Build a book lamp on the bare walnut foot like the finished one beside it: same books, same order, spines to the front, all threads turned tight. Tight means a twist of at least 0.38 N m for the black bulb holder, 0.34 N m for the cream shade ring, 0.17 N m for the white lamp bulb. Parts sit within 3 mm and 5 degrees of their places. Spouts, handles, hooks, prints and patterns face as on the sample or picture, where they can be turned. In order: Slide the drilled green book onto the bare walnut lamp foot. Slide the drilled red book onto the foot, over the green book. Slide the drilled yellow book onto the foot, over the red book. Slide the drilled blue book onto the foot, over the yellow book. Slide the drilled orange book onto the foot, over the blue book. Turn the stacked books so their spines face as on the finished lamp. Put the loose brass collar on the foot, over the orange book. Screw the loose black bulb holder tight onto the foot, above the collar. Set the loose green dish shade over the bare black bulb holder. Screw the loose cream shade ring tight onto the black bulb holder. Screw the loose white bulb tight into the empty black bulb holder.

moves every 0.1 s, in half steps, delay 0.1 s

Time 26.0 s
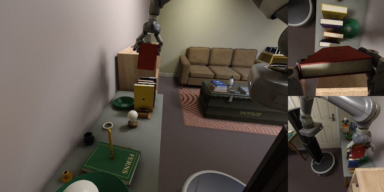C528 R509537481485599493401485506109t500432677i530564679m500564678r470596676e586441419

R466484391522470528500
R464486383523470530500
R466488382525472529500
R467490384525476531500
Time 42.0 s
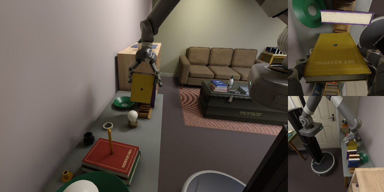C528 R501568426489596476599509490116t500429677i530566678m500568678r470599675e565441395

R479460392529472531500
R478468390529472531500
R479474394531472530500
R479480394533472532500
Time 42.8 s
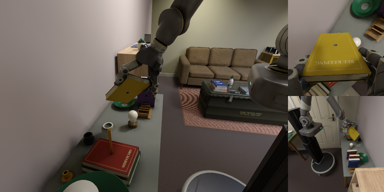C528 R491558380447585509578544544116t500428677i530565678m500568678r470599675e586420368

R486512409541476528500
R489514410543476528500
R489516412545478527500e455540407
R492518414545478527500e451552396
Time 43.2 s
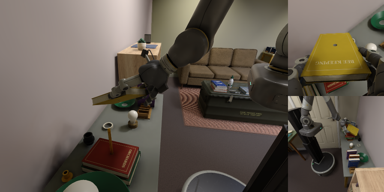C528 R488560360429567521559540570116t500428677i530565678m500568678r470599675e580423353

R494520415546480525500e452562394
R495524421546480525500e454576391
R495528429544482523500
R497530437539484520500
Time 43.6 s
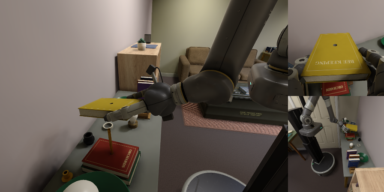C528 R487565342415544528540521589116t500428677i530565678m500568678r470599675e571436330

R498530453528488516500
R498528474517492511500
R500522490508496507500
R500514498
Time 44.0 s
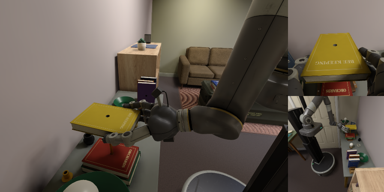C528 R486571333409530528531507595116t500428677i530565678m500568678r470599675e566451314

R500508500
hold
hold
hold
R500502502
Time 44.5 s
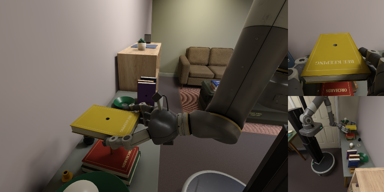C528 R486573333409530528531507595116t500428677i530565678m500568678r470599675e564454312

R500506502
R501512504498500498500
R501516504
R500516502
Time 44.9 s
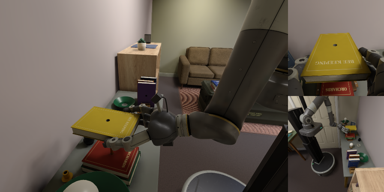C528 R486575334409531527531508595116t500428677i530565678m500568678r470599675e564455312

R500512500
R500508500
R500504500
hold
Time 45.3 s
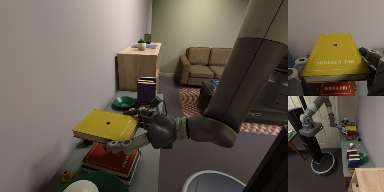C528 R486578334409531527531508595116t500428677i530565678m500568678r470599675e562458311

hold
hold
R502510502
R502524502
R500544500
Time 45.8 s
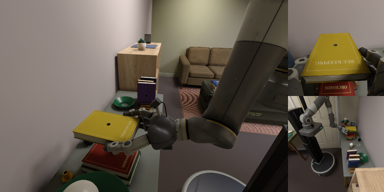C528 R486579334409531527531508595116t500428677i530565678m500568678r470599675e562459311

R500568500
R498582500
R500582500
R502570502
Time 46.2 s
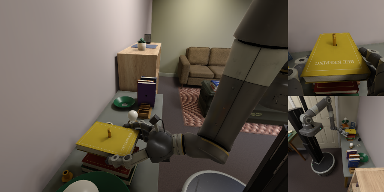C528 R485595334409531528531508595116t500428677i530565678m500568678r470599675e557473307

R502554502
R502534500
R502518500t500524501i500479500m500476501
Rt500508501i500493501m500492501
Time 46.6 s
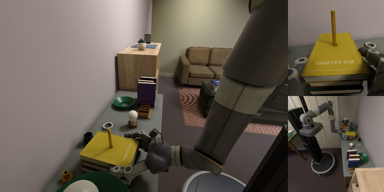C528 R486606334409531527531508595116t500428677i530565678m500568678r470599675e554486305

Rt500499500i500501500m500501500
Rt500498500i500502500m500502500
R500500500500500500500t500497500i500503500m500503500
Rt500496500i500504500m500504500
Rt500491501i500516500m500514500r500512492
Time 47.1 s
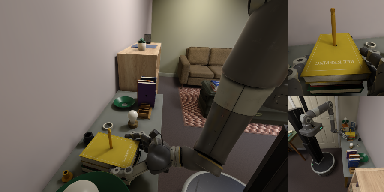C528 R486606334409531527531508595123t500424676i530568678m500571678r470599675e554486305

Rt500488500m500512500r500519488
Ri500510499r500519487
Rt500494499r500513490
hold
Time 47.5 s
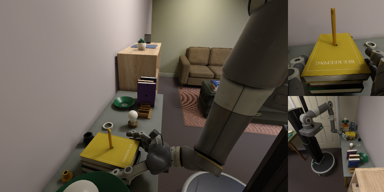C528 R486606334409531527531508595148t500413676i530583678m500584678r470618663e554486305

Rr500505496
hold
Rr500505496
Rr500503497
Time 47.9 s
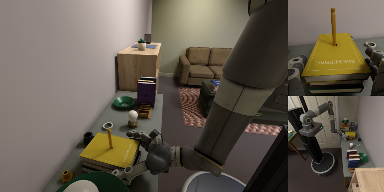C528 R486606334409531527531508595150t500411675i530583678m500584678r470622660e554486305

Rr500502498
R502498502r500503497
R508494500
R520480496t500501500
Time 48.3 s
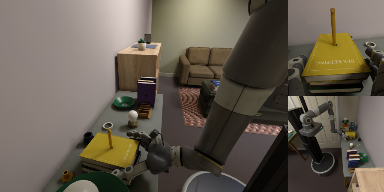C528 R486606334409531527531508595150t500410675i530583678m500584678r470622659e554486305

R533464493500502500500t500502500
R542446497495504497500t500503500
R544434507490506494500t500505500i500495500m500495500r500502498
R538434535483514489500t500506500
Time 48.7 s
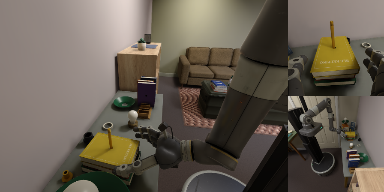C528 R494596333410533528533510594147t500413676i530583678m500584678r470622659e557478304

R527440560474522485500
R519446576465526481500t500502501i500498501m500498501
R513450589462528477500t500507502i500494501m500494501r500500499
R509450598462530476500t500500501i500499500m500498500r500503497
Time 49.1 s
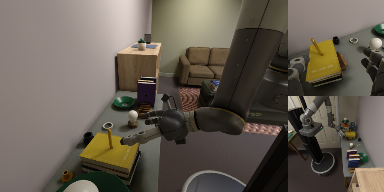C528 R500584347420551533550524583137t500418676i530578678m500578678r470621660e561454319

R508450601460528476500t500505501i500496501m500496501r500502498
R506450603460526478500t500499499i500504500m500503500r500505496
R504450605463526479500
R504452605465524479500i500503499m500503499
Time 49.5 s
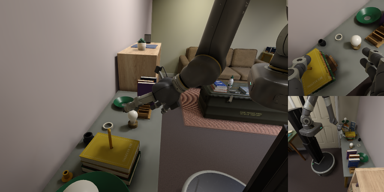C528 R502573369438572530571536561132t500421677i530577679m500576679r470620661e571431347

R503452606465522479500r500504496
R499454607465520481500
R497456607466520483500r500503497
R498460611466520483500r500504496
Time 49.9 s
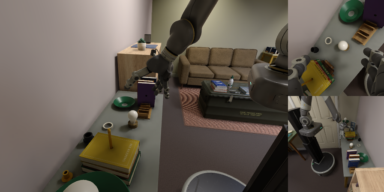C528 R503564392453587518584538538135t500420676i530578678m500578678r470621660e585420364

R498464615466520483500r500503497
R503472618468518482500
R505480620469518480500e466528559
R507490617470520482500e455538567
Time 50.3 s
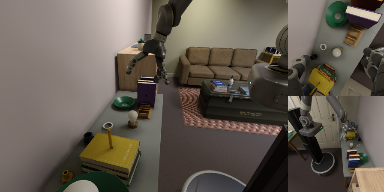C528 R503556417467594501593533516135t500420676i530578678m500578678r470620661e584421373

R509498619471520482500r500503497
R511508616473518481500
R515518615474518483500
R518524619476518483500r500503497
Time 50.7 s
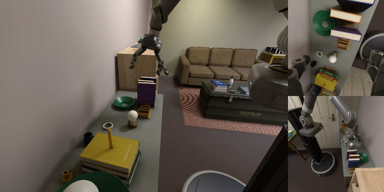C528 R506556443480597485598520496135t500420676i530578678m500578678r470619662e573432389

R520530619476516483500
R517536609478516484500r500503497
R515540597482514485500r500503497
R513540577485510489500r500503497
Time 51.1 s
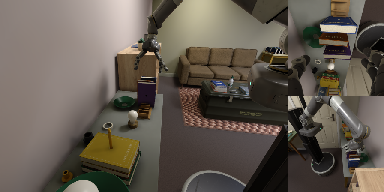C528 R510564468491595469598504481135t500420676i530578678m500578678r470617663e564453411

R508540556490508494500
R503532532495506497500r500505496
R501520512r500506495
R499510504
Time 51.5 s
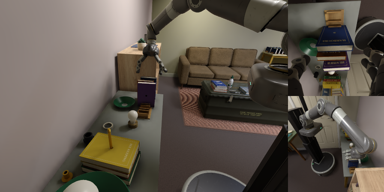C528 R512571479494593463597497476135t500420676i530578678m500578678r470617664e563472424

R500504500r500505496
R500500500500500500500r500505496
Rr500505496
Rr500503497
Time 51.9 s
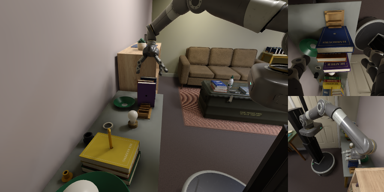C528 R512572479494593463597497476135t500420676i530578678m500578678r470622660e563473425

hold
R500504500
R500512498
R498524498
